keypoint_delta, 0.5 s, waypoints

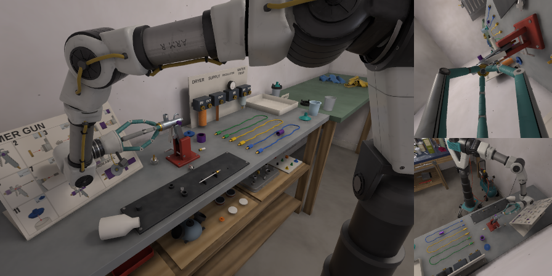R -197 345 750, 73 0 68, -60 48 64, 18, tips 0 -15 198, 13 6 197, -16 7 197. Base. Camera 530, -1 46 89, 100 2 0

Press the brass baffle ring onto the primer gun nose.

R497499497508494490495506506t500495501i507505504m498506504 B500500500
